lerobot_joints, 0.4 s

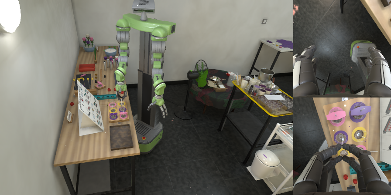R joints -38 -8 79 34 48 -132 138, 438 81 145, 1 0 -100, 62 -78 1, 0, tips 18 -7 147, 18 8 147, -18 7 146, -18 -7 146. L joints 36 -25 81 53 55 -141 109, 396 429 143, 0 0 -100, 0 -100 0, 126, tips 18 74 147, 18 -74 147, -18 -74 147, -18 74 147. Torso joints 806. Base. Camera 1407 1015 1122, -67 -46 -58, -59 81 4
{"right_j1.pos": -38.1, "right_j2.pos": -8.0, "right_j3.pos": 78.7, "right_j4.pos": 34.2, "right_j5.pos": 48.0, "right_j6.pos": -132.1, "right_j7.pos": 138.0, "right_grip.pos": 0, "right_thumb_x.pos": 18.4, "right_thumb_y.pos": -7.5, "right_thumb_z.pos": 147.0, "right_index_x.pos": 18.4, "right_index_y.pos": 7.6, "right_index_z.pos": 147.0, "right_middle_x.pos": -18.4, "right_middle_y.pos": 7.2, "right_middle_z.pos": 146.3, "right_ring_x.pos": -18.4, "right_ring_y.pos": -7.4, "right_ring_z.pos": 146.3, "left_j1.pos": 36.1, "left_j2.pos": -24.6, "left_j3.pos": 81.0, "left_j4.pos": 53.4, "left_j5.pos": 54.8, "left_j6.pos": -141.2, "left_j7.pos": 108.7, "left_grip.pos": 100, "left_thumb_x.pos": 18.4, "left_thumb_y.pos": 74.0, "left_thumb_z.pos": 146.6, "left_index_x.pos": 18.4, "left_index_y.pos": -74.1, "left_index_z.pos": 146.5, "left_middle_x.pos": -18.4, "left_middle_y.pos": -74.1, "left_middle_z.pos": 146.5, "left_ring_x.pos": -18.4, "left_ring_y.pos": 74.1, "left_ring_z.pos": 146.5, "t1.pos": 806.0, "forward.pos": 0.0, "left.pos": 0.0, "turn_left.pos": 0.0}

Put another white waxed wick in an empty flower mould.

{"right_j1.pos": -39.0, "right_j2.pos": -9.9, "right_j3.pos": 77.5, "right_j4.pos": 35.6, "right_j5.pos": 46.5, "right_j6.pos": -129.7, "right_j7.pos": 136.8, "right_grip.pos": 0, "right_thumb_x.pos": 18.4, "right_thumb_y.pos": -5.4, "right_thumb_z.pos": 146.2, "right_index_x.pos": 18.4, "right_index_y.pos": 4.9, "right_index_z.pos": 145.8, "right_middle_x.pos": -18.4, "right_middle_y.pos": 6.5, "right_middle_z.pos": 146.0, "right_ring_x.pos": -18.4, "right_ring_y.pos": -6.6, "right_ring_z.pos": 145.9, "left_j1.pos": 36.2, "left_j2.pos": -24.6, "left_j3.pos": 81.0, "left_j4.pos": 53.5, "left_j5.pos": 54.7, "left_j6.pos": -141.2, "left_j7.pos": 108.6, "left_grip.pos": 100, "left_thumb_x.pos": 18.4, "left_thumb_y.pos": 74.0, "left_thumb_z.pos": 146.6, "left_index_x.pos": 18.4, "left_index_y.pos": -74.1, "left_index_z.pos": 146.5, "left_middle_x.pos": -18.4, "left_middle_y.pos": -74.1, "left_middle_z.pos": 146.5, "left_ring_x.pos": -18.4, "left_ring_y.pos": 74.1, "left_ring_z.pos": 146.5, "t1.pos": 806.0, "forward.pos": 0.1, "left.pos": 0.2, "turn_left.pos": 0.0}
